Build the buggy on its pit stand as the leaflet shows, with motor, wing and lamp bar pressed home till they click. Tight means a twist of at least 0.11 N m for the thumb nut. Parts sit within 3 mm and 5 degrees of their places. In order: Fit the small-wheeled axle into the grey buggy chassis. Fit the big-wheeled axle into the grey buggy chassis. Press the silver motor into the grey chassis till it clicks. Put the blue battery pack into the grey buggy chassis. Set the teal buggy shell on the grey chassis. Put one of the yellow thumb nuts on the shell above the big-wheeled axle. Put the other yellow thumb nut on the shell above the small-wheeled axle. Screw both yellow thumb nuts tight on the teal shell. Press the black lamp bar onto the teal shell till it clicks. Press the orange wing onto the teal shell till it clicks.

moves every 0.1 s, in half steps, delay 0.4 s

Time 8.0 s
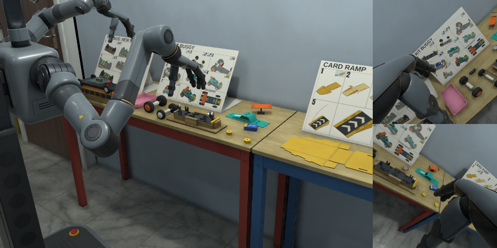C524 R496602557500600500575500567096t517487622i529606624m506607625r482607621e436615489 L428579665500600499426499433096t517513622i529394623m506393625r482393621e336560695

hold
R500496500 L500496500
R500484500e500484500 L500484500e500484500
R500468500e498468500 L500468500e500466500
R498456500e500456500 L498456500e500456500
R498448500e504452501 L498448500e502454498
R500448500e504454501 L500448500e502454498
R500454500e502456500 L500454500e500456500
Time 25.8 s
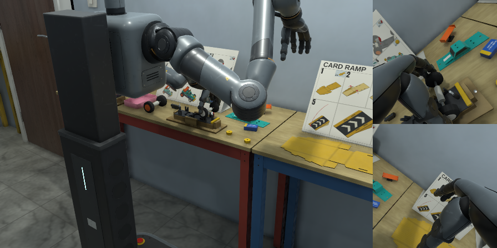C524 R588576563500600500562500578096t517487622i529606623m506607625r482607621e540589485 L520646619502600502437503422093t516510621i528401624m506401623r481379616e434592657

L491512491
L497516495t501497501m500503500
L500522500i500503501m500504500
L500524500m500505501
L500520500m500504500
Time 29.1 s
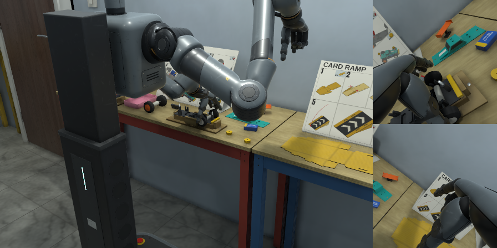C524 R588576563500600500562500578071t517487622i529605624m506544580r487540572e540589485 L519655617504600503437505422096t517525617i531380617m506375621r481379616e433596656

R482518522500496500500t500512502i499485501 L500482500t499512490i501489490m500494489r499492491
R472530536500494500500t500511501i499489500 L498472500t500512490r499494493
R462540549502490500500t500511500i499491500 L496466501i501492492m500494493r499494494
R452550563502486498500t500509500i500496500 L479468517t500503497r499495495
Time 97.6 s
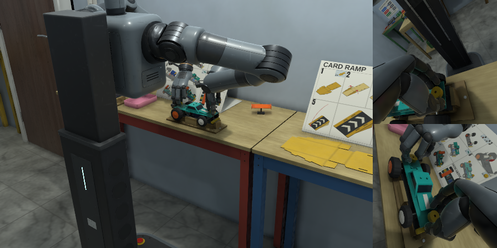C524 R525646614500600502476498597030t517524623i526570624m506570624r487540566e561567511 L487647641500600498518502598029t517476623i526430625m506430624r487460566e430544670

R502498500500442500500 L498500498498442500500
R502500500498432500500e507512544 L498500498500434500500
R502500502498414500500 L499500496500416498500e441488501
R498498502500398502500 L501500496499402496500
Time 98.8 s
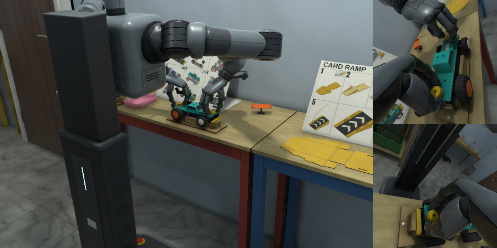C524 R525646615497600499417497444030t517524623i526570624m506570624r487540566e562567553 L487647639503600500402503482029t517476623i526430625m506430624r487460566e402544673

R498500500500416498500 L505500497502418500500
R498498500500440498500 L505500497502442500500
R498500500498470500500 L503500496502472500500
hold
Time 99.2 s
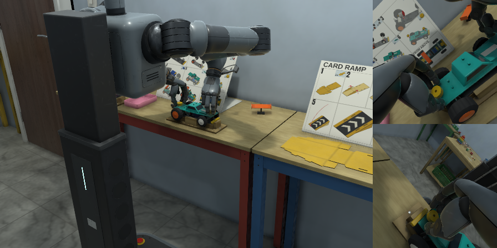C524 R525646615499600497483497402030t517524623i526570624m506570624r487540566e557566567 L487647639502600501445502416029t517476623i526430625m506430624r487460566e416556674

hold
hold
hold
R500500498t500502500i500499500m500499500 L502500498500502500500t500499500i500503500m500502500
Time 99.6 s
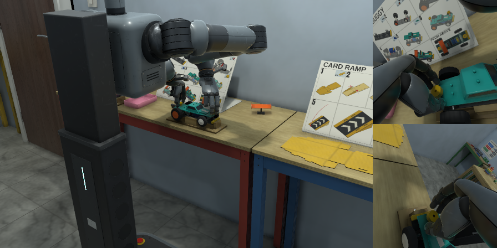C524 R525646615500600497511497401030t517524623i526570624m506570624r487540566e555565570 L488647639501600503470503405029t517476623i526430625m506430624r487460566e422562672

R500500498502502500500t500505500i500496500m500496500 L502500500500504500500t500496500i499505500m500505500
R500500498502504500500 L500500500i499505500e504488501
R500500498500504500500t500504500i500496500m500496500 L500498500500504500500t500496500i499506500m500505500e502490500
R500500500500504500500t500503500i500496500m500496500 Lt500497500m500505500
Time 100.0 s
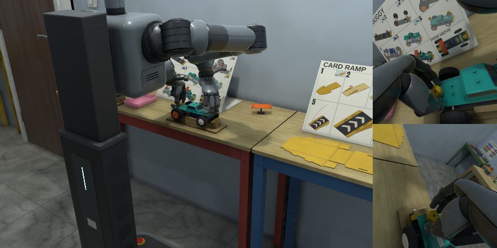C524 R525646615500600497510497401029t517524623i526570624m506569624r487540566e555565570 L488647639501600503469503405029t517476623i526431625m506431624r487460566e422562672

R500500500500508500500t500499500i500496500m500496500e500494502 L498500498500508500500t500497500m500499500
R500500500500528500500t500502499i500500499m500499500 L498500498500528500500t500501500m500501499
R500500500500554498500t501510498i500497499m500497499r500501498 L498500500500552502500t500494498i500505498m500504498r500500499
R500500500500580500500t502518495i500494498m500494497r500500497 L498502500500580502500t501488497i499508498m500508498r500500497e442450509
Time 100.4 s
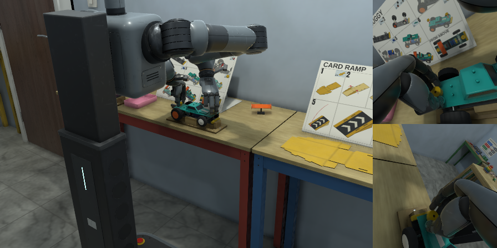C524 R525646615500600497507497400020t517528624i525565624m506564624r487540566e556565569 L488647639501600503466503406018t517471623i525437625m506436625r487460566e422560672

R500500498500598500500t502515495r500500497e521502455 L496500499500600500500t501486496i499509497m500507498
R500498498498606500500t501511497m500495498r500500497 L496500499500608500500t501484495m500507497r500500497
R500498498500610500500t502512496i499493498m500494497r500500497 L496500501500610502500t501483495i499509497m500508497r500500497
R500498498500610500500t502514496i499492498m500493497r500500497e525490415 L496500501500610502500r500500497e460456494
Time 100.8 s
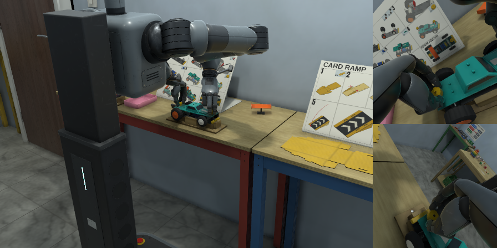C524 R525646615500600498469498405016t517531623i525564624m506563624r487540564e558566565 L488647639502600502434503425016t517470623i525439625m506437624r487460565e414554674

R500498498500608502500t502515495i499491498r500500497 L496500501500610500500r500500497
R500498500502608502500t502517495i499490497m500492497e517474405 L497500504500610502500r500500497
R498500498502608500500r500501498 L497500504500610502500
R498498498500602500500 L499500504500602502500r500499498
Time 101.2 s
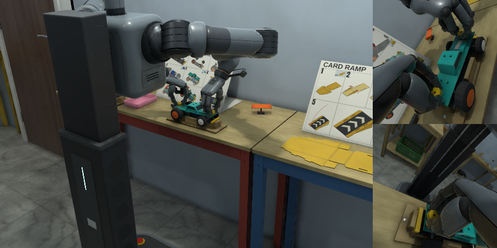C524 R525646615499600498409498458016t517531623i525564624m506563624r487540561e563565550 L488647639503600500400503498014t517470623i525440624m506438624r487460561e402543673

R498498498500596500500 L499500504500594502500
R498500498502582500500r500501499e496466445 L501498504500582502500
R498498500502566500500 L502498502500568502500r500499499
R498498500502558500500 L502500502502560502500
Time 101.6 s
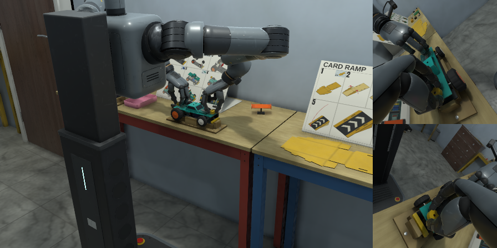C524 R525646615498600500407498537015t517531623i525564624m506563624r487541558e565560531 L487647639503600498430503571014t517470623i525440624m506438624r487459558e407541673

R494498499502554500500e490532450 L502500502502556502500e533502495
R496498499502558498500 L504498503502558502500e554506488
R496498499500564498500 L504500501500564502500
R498498502502568500500 L504498499500568502500
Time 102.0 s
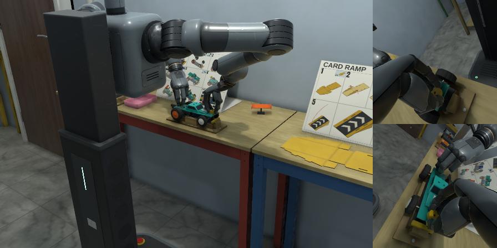C524 R525646614498600501440498580015t517532623i525564624m506562624r487542557e564555521 L487647640501600497478503597014t517469623i525440624m506437624r487458557e419542672

R498500502502578500500 L502498498502578500500
R498498502500594498500 L504498499502594500500
R499496504500606498500 L506498499502604500500t502485495i499507498m500507497r500499500e584496456
R499496504500610498500 L506498499502608502500
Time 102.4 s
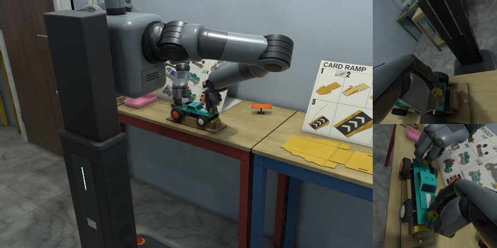C524 R525647614500600502490498600015t517531623i525563624m506562624r487542557e561568511 L487647640499600497532503595014t517470623i525440624m506438624r487458557e431544669

R500496502500600498500 L507498497504598503500
R500498502500580498500e464582559 L505498497502580500500
R500498502498552498500 L503498496502552500500t501485495i499509497
R500498500498524498500 L503500496502524500500
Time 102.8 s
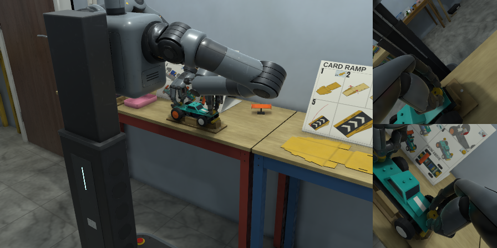C524 R525646615501600502556498583015t517531623i525564624m506562624r487542557e555590514 L487647641498600498585503553015t518470623i525439625m506438624r486457557e447544661

R500498500
hold
R500498500
R500498500500498500500t501509498i500495499m500496499 L503500496500498498500t500492498i500505499m500504499
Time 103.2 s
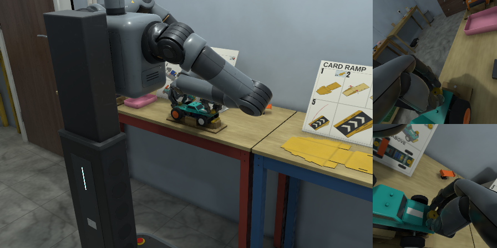C524 R525646615502600502585497553015t517531623i525563624m506562624r487542557e549602522 L488647641497600500599503514014t518469623i525439625m506438624r486457557e454542656

Rt500499500i500499500m500499500 L503500496500496498500t500501500i500501500m500501500
R500498500500496500500i500501500m500501500 Li500499500m500499500
Rt500499500i500502500m500502500 L504500499498496498500t500501500i500499500m500499500
R498498498500482500500t500499500i500502500m500503500 L504500499498482498500t500502500i500498500m500498500
R500498498500460500500t500498500i500503500m500503500 L502500498500458500500t500503500i500498499m500498499
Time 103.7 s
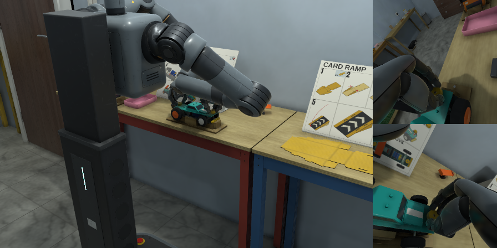C524 R525646615503600502584497554016t517530623i525564624m506562624r487542557e549602522 L488647641497600500599503514015t518470623i525438625m506437625r486457557e454542656

R500500498500434500500t500495500i500504500m500505500r500499504e534428451 L500500500500432500500t500505500i501493499m500495499r500502504e470510526
R500502498500408500500r500499505 L496500501498408498500t499504500i501493499m500495499r500502506
R500500498500394502500r500499505 L496500501498394498500m500497500r500502507
R498500498500390502500r500499505 L494500501498390498500i500499500r500501505
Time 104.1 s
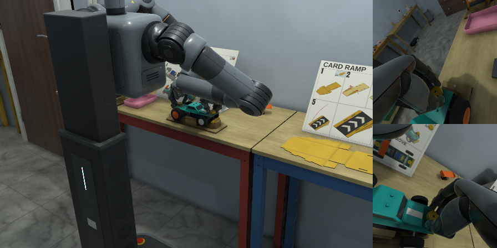C524 R525646615503600502578497562021t517528624i525566624m506565624r487542557e552598519 L488647641497600499597503524021t518472623i525435625m506434625r486457557e452543658

R498498498502400502500r500499504 L492500501498400498500i500501501m500501501r500501504e417496538
R502498500502418502500r500500503 L494500501498418498500i500502500r500500502e433494526
R504498501502430502500 L496500499498432498500
R506500499502436502500r500500501 L498500498498436498500
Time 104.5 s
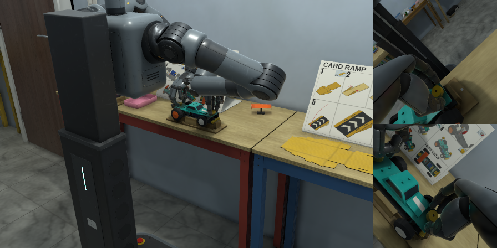C524 R525646614502600501520498598029t517524624i526569624m506570624r487541562e559576510 L488647640498600498558502582031t517476623i526428624m506429624r487459563e438545667

R506500499500442502500 L498500498498440498500
R504500501500444502500 L498500500498444498500
R500500500500444500500 L498500500498444498500
R500498500498436500500 L498500498498438500500
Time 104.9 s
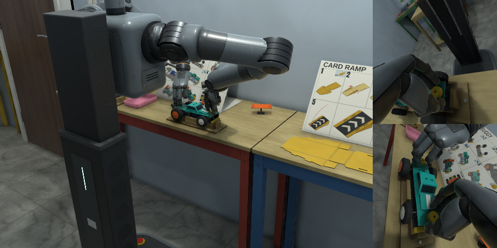C524 R525646614500600502459498591030t517524624i526569624m506570624r487540566e563561516 L487647640500600498500502600030t517476623i526430624m506430625r487460566e424543671

R502498500498418500500e504534553 L499500496500420498500
R498498502500402502500 L499500496500404498500
R498498502500394502500 L499500496498396498500
R499498504498390502500e492528600 L499500496498392498500
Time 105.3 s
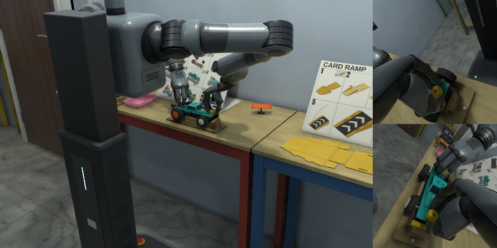C524 R526646614499600502425498566030t517524624i526569624m506570624r487540566e565556525 L487647640501600497457503590029t517476623i526430624m506430625r487460566e412542673

R499500504498388500500 L501500496500390498500
R500500502498388500500 L500500498500390498500
R500498502498390500500e476506589 L503500496500392498500
R498500502498390498500e472490589 L503500494502392498500
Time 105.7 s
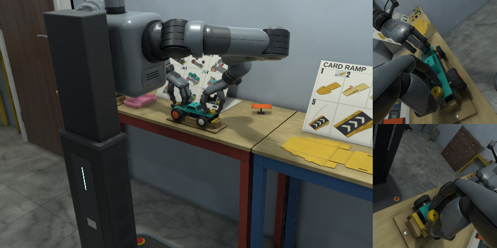C524 R526646615498600501400498498030t517524624i526569624m506570624r487540566e564564542 L487647639502600498407503538029t517476623i526430624m506430625r487460566e402541673

R498500502498388498500 L503500494502392498500
R500498500498394498500e475492557 L505500497502396498500e582560495
R498500500500412498500 L505500497502414500500
R498500500500434500500 L505498497502436500500
